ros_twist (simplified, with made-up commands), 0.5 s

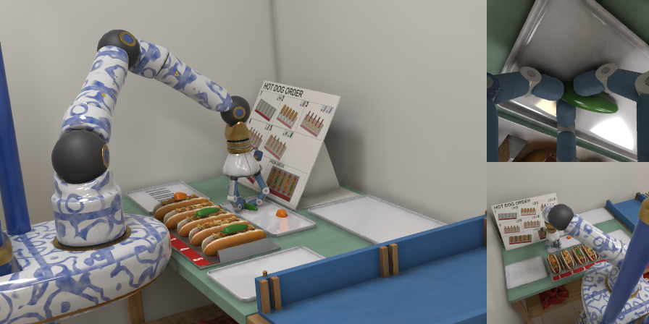R 504 207 2, 0 -1 -100, 7 -100 1, 13, tips 0 -13 128, 14 6 131, -14 6 131. Base. Camera -301 -1544 609, 41 88 -24, 89 -44 -9

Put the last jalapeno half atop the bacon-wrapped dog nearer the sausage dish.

twist: {linear: {x: -0.001, y: -0.001, z: 0.020}, angular: {x: 0.00, y: 0.00, z: 0.07}}
gripper: {position: 0.000}
thumb: {thumb_x: 0.000, thumb_y: -0.016, thumb_z: 0.009}
index: {index_x: 0.018, index_y: 0.012, index_z: 0.019}
middle: {middle_x: -0.018, middle_y: 0.010, middle_z: 0.017}
cmd_vel: {linear: {x: 0.000, y: 0.000}, angular: {z: 0.000}}
